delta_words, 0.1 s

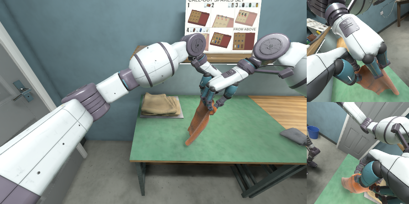R 259 314 387, 0 100 1, -100 0 3, 0, tips 22 49 152, 30 70 154, 6 68 153. L 264 317 469, 0 100 0, -100 0 4, 0, tips 21 -45 154, 30 -66 155, 5 -65 155. Base. Head 0 37. Camera 1403, 0 60 80, 100 0 0

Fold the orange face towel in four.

R right 0t502514495i499490496m500498499 L right 0 close 1t502479493i499515494m501508496 B500500500
